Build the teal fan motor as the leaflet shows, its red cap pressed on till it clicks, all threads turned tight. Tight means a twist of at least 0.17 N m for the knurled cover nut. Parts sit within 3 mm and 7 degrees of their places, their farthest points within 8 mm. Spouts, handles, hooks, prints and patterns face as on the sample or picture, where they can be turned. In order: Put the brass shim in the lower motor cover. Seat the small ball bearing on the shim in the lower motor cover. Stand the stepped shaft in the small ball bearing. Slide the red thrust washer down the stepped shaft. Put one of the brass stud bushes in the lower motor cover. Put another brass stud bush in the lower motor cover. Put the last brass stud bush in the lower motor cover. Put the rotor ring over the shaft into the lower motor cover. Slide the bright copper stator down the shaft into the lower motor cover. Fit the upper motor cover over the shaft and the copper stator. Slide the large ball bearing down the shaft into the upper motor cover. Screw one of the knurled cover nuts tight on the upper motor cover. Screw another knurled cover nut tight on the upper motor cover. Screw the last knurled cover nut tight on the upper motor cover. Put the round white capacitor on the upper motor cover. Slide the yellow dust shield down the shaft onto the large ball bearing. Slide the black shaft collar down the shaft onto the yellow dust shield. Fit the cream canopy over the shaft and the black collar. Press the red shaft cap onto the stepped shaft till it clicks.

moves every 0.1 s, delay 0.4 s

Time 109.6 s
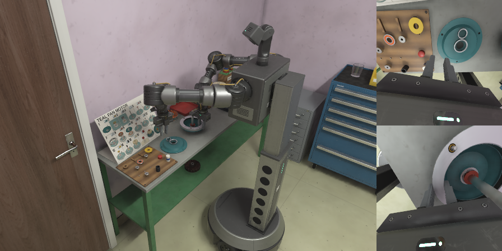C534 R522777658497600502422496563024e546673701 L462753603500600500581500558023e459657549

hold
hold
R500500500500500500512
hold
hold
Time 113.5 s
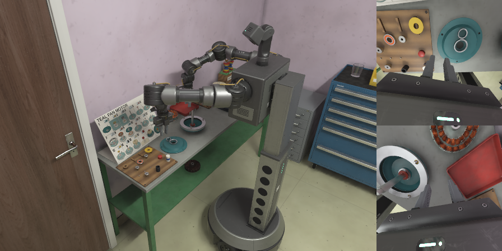C534 R498757702500600500456500590042e552660714 L462753603500600500581500558023e459657549

R507500507500502500500 L500499496 B500500514
R508500509500502500500 L500499496500499500500 B500500516
R510500510500503500500e508496512 L500500495 B500500517
R512500512500503500500e509494512 L501500495500499500500 B500500519
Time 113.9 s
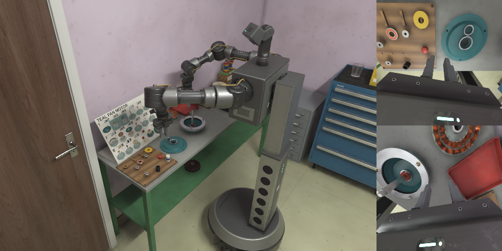C534 R497757700500600500455500589042e551660714 L462753597500600500579499562023e461657543

R513499513500503500500e510496513 L501500496 B500500521
R513499514500504500500 L501499497500499500500 B500500522
R514500515500504500500 L500500497 B500500522
R515500516500504500500 B500500522
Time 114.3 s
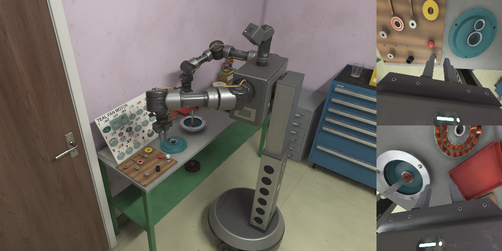C534 R496757699500600500454500589042e548659716 L462753588500600500575499567023e464657535

R516499517500505500500 L500500499 B500500523
R516500517500505500500 B500500523
R516500518500504500500 L501500499 B500500524
R517500518500504500500 B500500523
